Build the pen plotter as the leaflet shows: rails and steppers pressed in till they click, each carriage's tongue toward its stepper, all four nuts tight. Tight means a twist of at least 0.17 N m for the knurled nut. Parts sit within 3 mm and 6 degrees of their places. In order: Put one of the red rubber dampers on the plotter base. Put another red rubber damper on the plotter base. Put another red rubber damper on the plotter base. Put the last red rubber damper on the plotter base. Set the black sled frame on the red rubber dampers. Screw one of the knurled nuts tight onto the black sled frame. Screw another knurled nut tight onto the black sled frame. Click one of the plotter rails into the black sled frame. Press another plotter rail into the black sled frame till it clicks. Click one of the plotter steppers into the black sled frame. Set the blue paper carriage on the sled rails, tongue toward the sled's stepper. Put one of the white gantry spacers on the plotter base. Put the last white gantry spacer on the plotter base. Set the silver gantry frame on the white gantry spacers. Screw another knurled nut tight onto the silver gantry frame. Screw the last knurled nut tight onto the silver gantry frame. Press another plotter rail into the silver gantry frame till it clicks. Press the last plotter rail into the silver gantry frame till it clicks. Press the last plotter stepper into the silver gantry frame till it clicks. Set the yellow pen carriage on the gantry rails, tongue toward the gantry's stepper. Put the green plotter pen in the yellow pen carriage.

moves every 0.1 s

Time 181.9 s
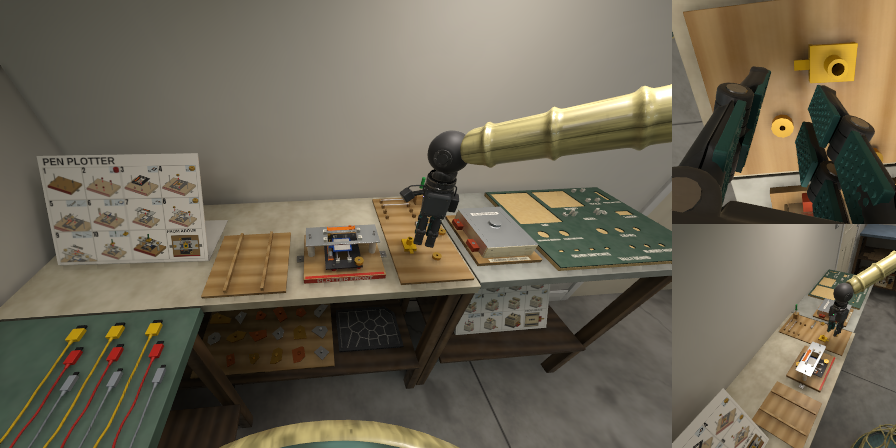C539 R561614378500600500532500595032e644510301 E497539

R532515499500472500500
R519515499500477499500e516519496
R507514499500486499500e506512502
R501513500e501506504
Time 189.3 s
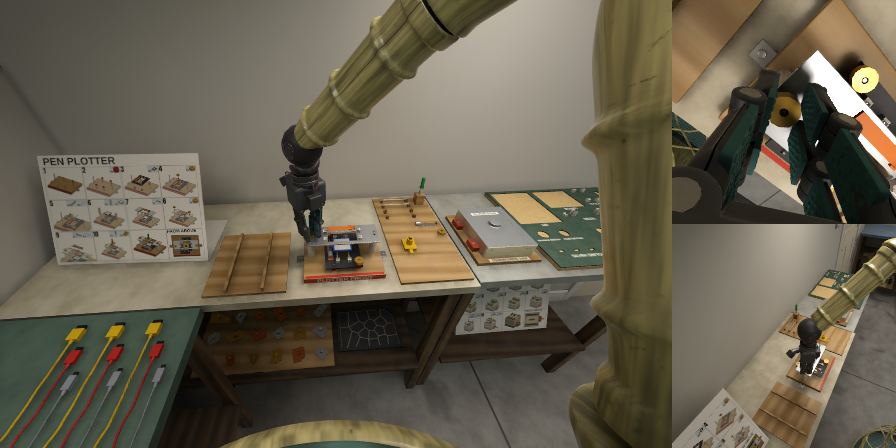C539 R484610380500600500584500554020e552477317 E497539

R500500500501554499500e460485477
R500500500501554499500
R500500500501554499500
R500500500501554499500
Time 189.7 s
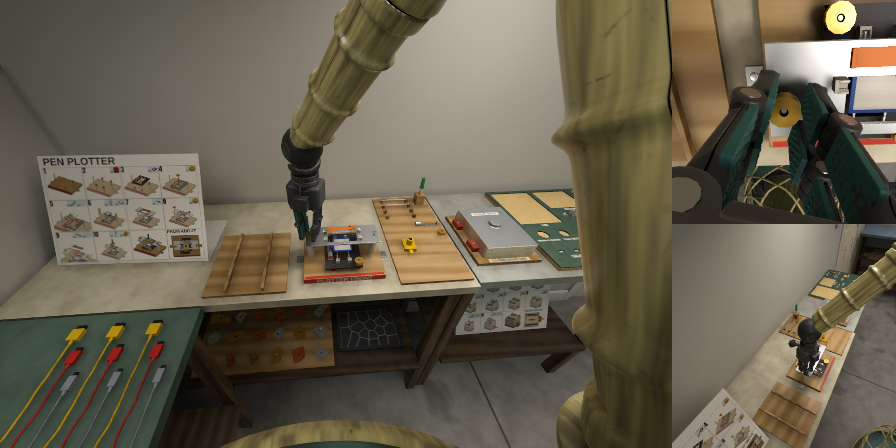C539 R484611380500600501594500465020e535472307 E497539

R499500500501555499500
R500500500501554499500e460499479
R500499500501551499500e475501488
R500499500500549499500e490500495
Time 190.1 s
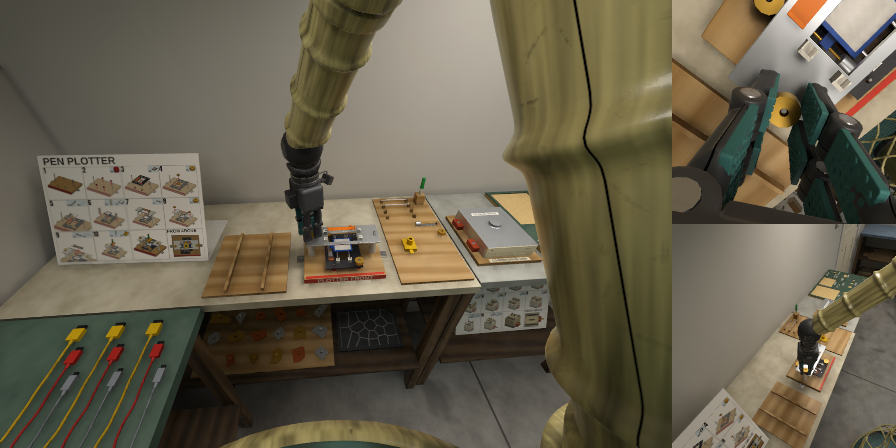C539 R484611380501600501541501409020e519471299 E497539

R500499500500548500500e496500499
R500499500501547500500e501500500
R500499500501547500500e501500500
R500499500501548500500e502500501
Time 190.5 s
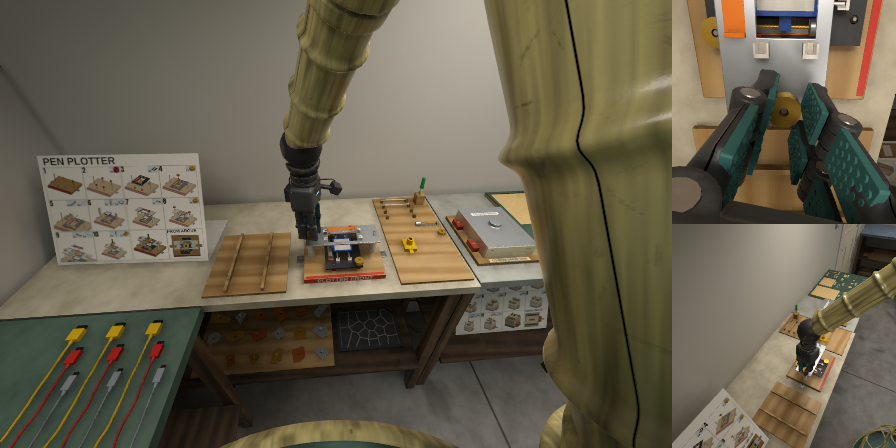C539 R484611380501600501471501404020e518471299 E497539

R500499500501548500500e500500500
R500499500501548500500e499500499
R500499500501547500500e498500498
R500499500501532500500
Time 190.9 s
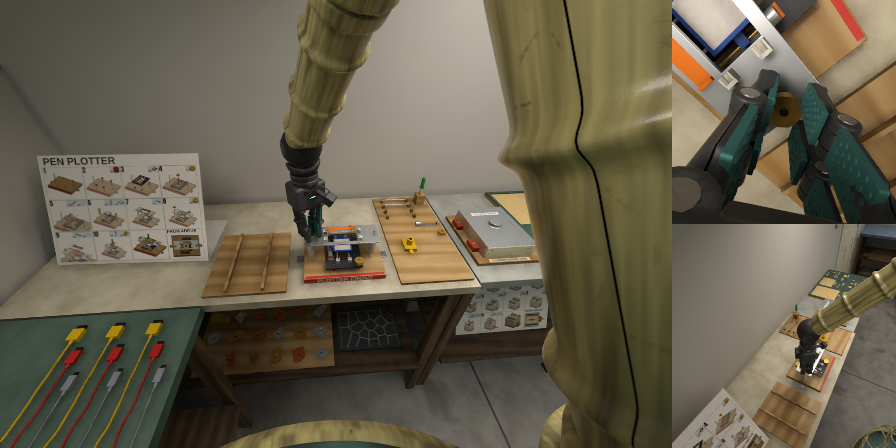C539 R484611380501600500417501444020e519471299 E497539

hold
R500499500501502500500
hold
R500499500500500501515
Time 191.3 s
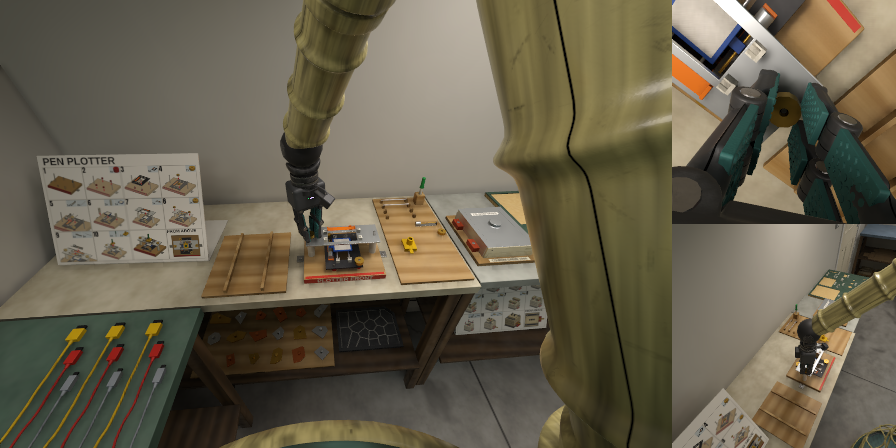C539 R484611380501600501414501449020e517471298 E497539

R500499500500500501510
hold
hold
R499500499500499500500
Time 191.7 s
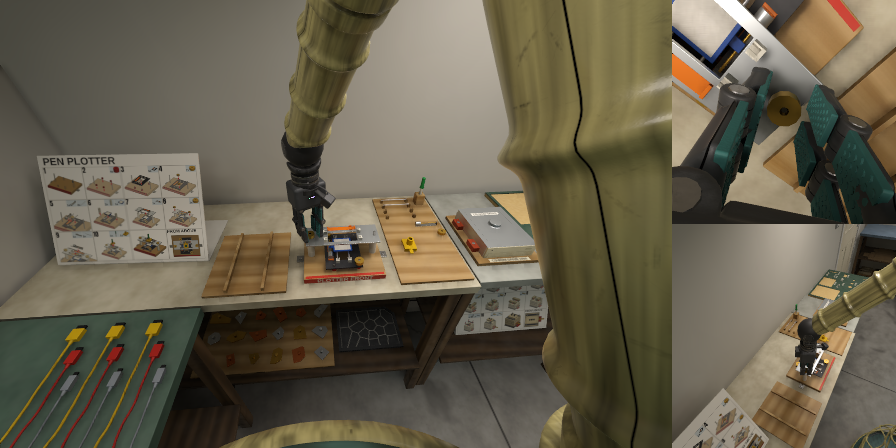C539 R484610380500600501414500449030e518471298 E497539

R500501500500482500500e517500509
R500501500500460500500
R501501500500449500500e542502523
R500500500500446500500
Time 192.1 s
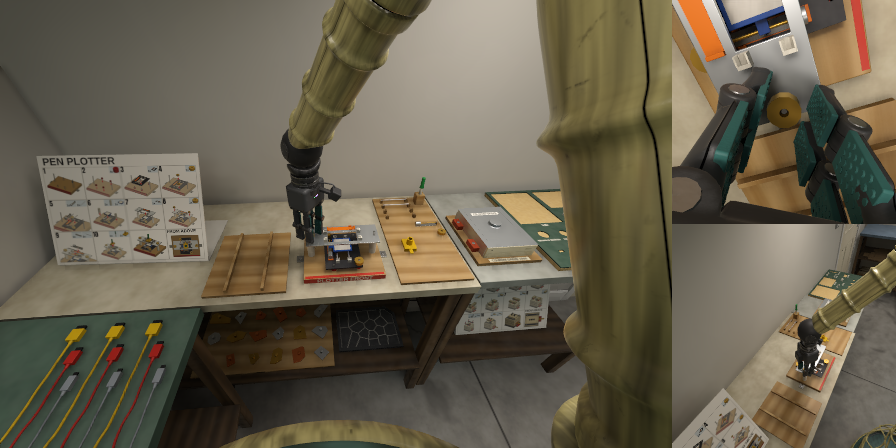C539 R484611380500600501457501410030e529472304 E497539

R499500500500445500500e543507524
R500500500500445500500
R501500500500446500500e543513524
R500500499499447500500
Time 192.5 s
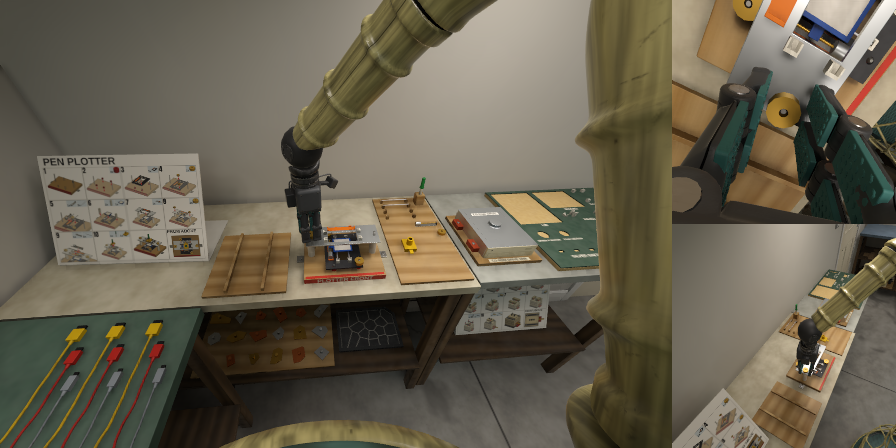C539 R484611380500600501538501407030e548475314 E497539

R499500500499446500500e540518524
R499500500500446500500
R500500500500446500500e537522522
R500500500500446500500
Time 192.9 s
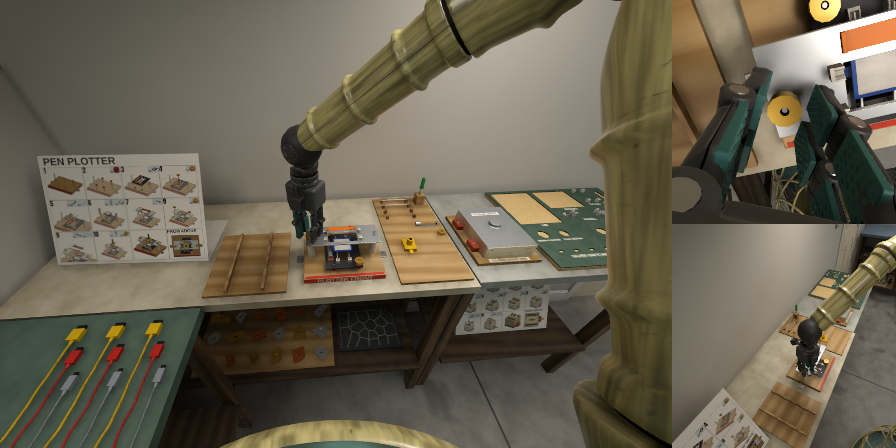C539 R484611380500600501593500464030e564484324 E497539

R500500500500446500500e533526522
R499500500499446500500
R499500500499446500500e528527519
R500500500500446500500
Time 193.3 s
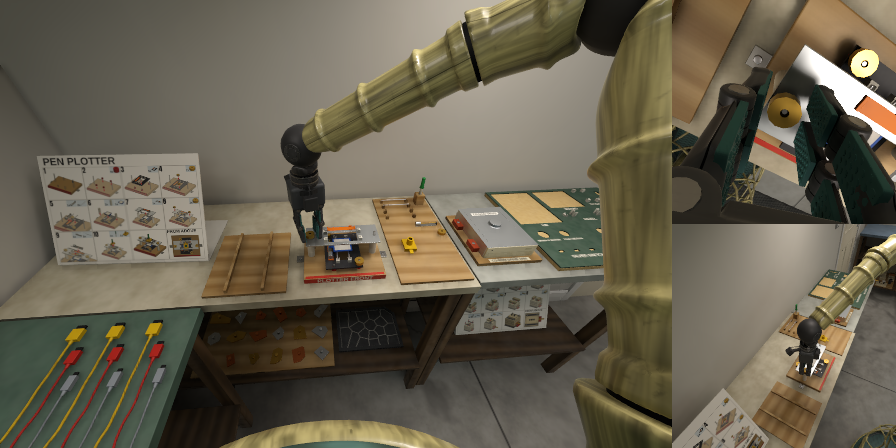C539 R483611380500600500590500544030e577495332 E497539

R500500499500446500500e523526516
R500500499500446500500
R500501500500446500500e518526514
R499501500500446500500
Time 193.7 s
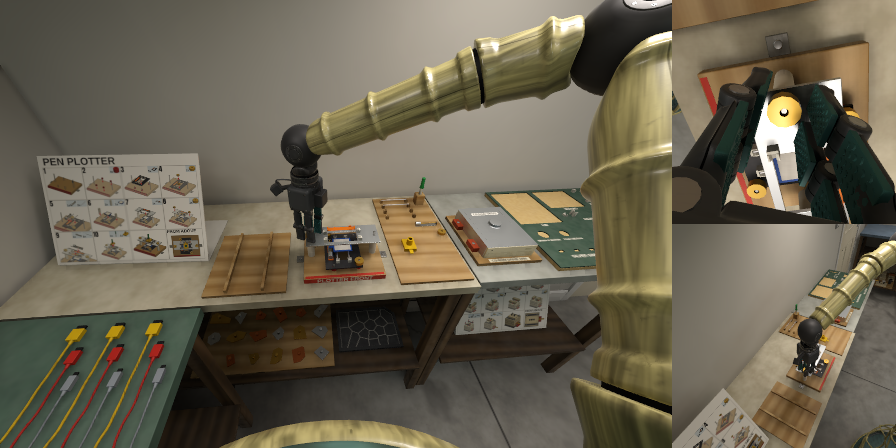C539 R484611379500600501529499596030e586506339 E497539

R500500500499446500500e515525512
R500500500499447500500
R500501500500455500500e511521509
R499500500500466500500
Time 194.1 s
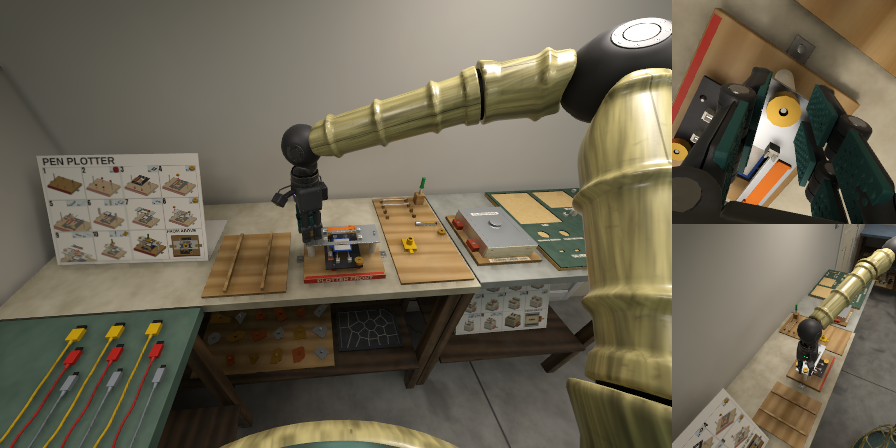C539 R483611379500600500459500591030e592516343 E497539

R499500499500481500500
R499500500500493500500
hold
hold
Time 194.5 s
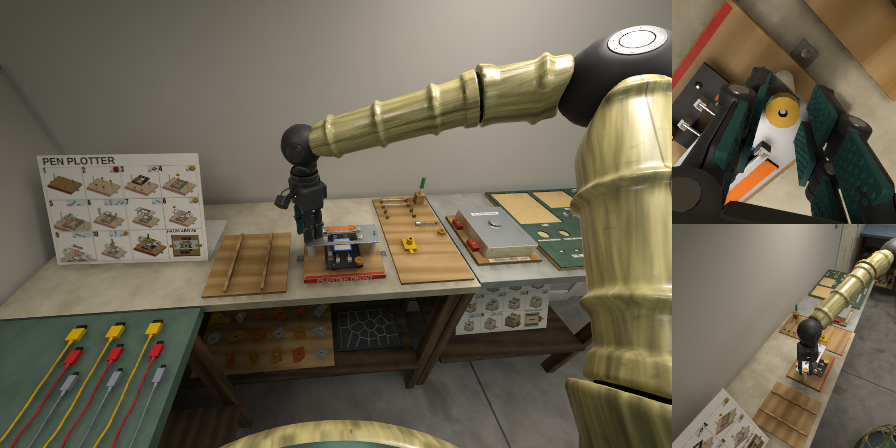C539 R483611379500600500448500586030e592517344 E497539

R500500499500501500470
hold
R500499500
hold
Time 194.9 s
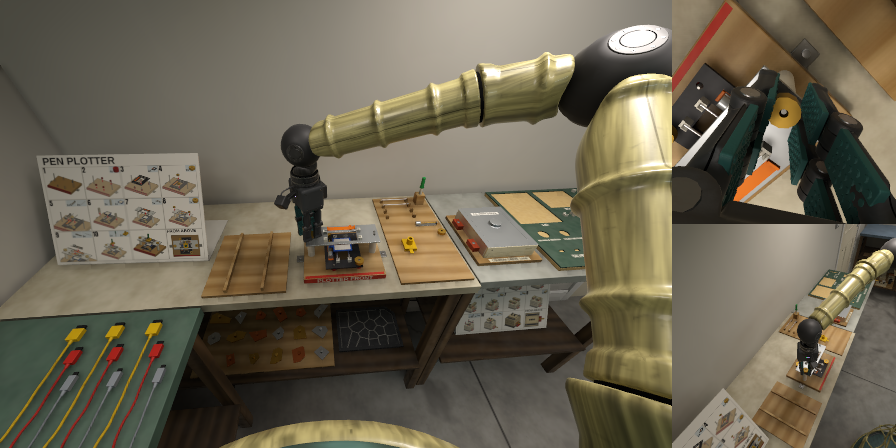C539 R483611379500600500449500586020e592517344 E497539

R500499500500501500500
R500499500500518500500e498494498
R500499500501539500500
R500499500501550500500e490479491
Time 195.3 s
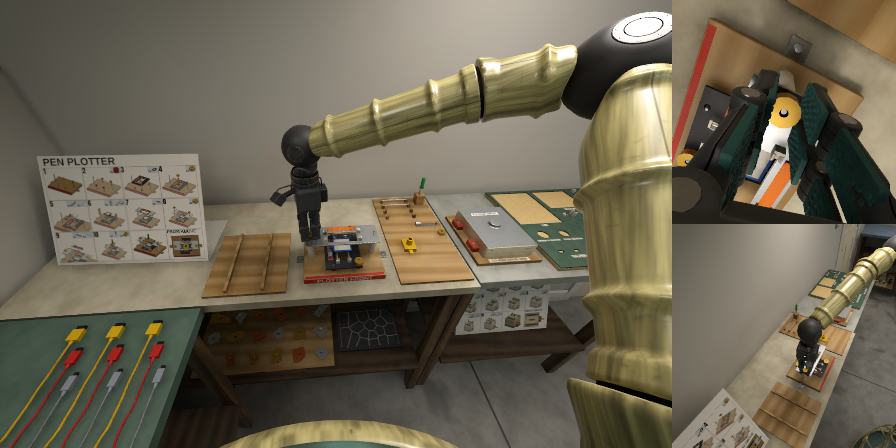C539 R483611379500600500485500599020e591514343 E497539

R500499500500553500500
R500499500500553500500e486477488
R500499500500553499500
R500499500500553499500e482475487
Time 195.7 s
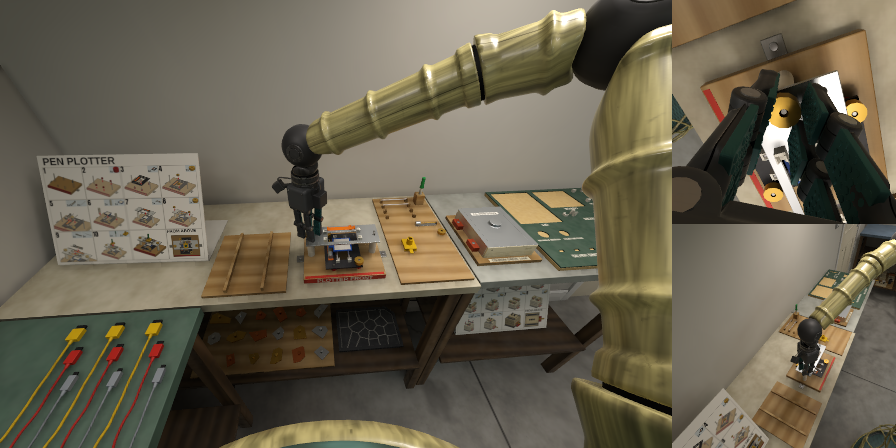C539 R483611379500600500561500580020e585504338 E497539

R500499500500553499500
R500499500500553499500e478474485
R500499500500553499500
R500499500500553499500e474474482
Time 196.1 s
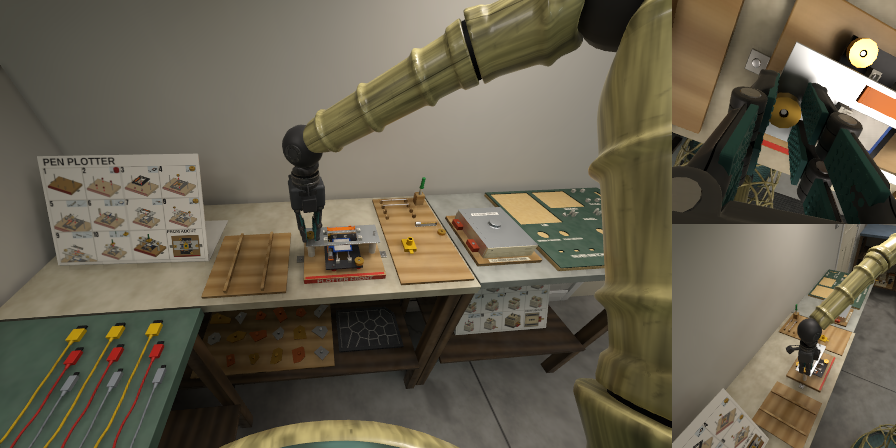C539 R484611380499600500599501513020e576494332 E497539

R500499499501553499500
R500499499501553499500e469475480
R500499499500553499500
R500499500500553499500e465479479
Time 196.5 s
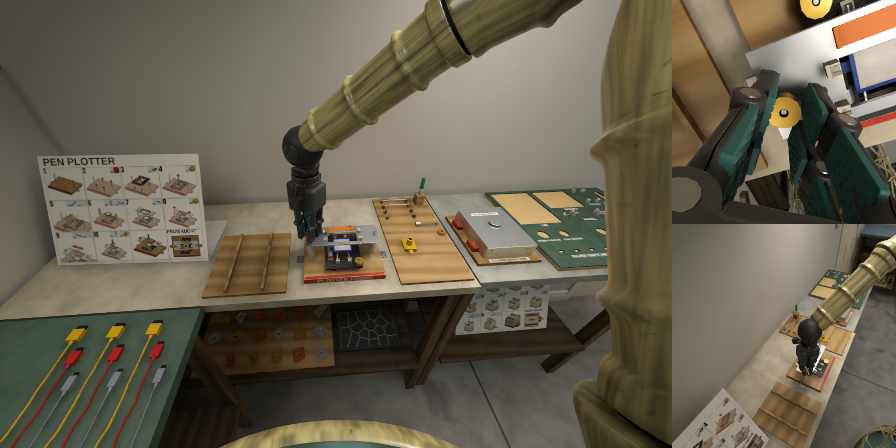C539 R484611379499600500578501437020e564483323 E497539

R500499500500553499500
R500499500500553499500
R500499500500554499500e459483476
R500499500500553499500
